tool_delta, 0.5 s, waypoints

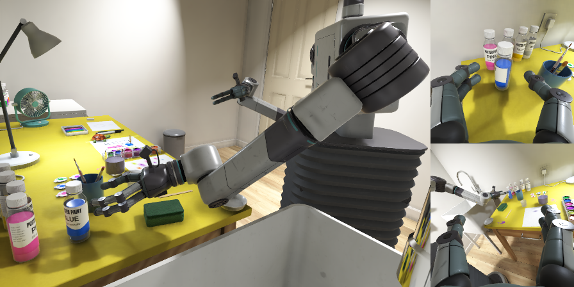R 69 141 1114, -45 12 -88, -82 32 47, 126, tips 0 -75 146, 12 74 147, -12 74 147. L -228 297 520, -93 28 -22, -23 0 97, 76, tips 0 47 145, 12 -46 146, -12 -46 146. Camera 404, 2 30 95, 100 -6 0

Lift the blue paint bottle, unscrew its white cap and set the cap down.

R500500500500500500500 L475502550500500500481t500490500i500510500m500510500
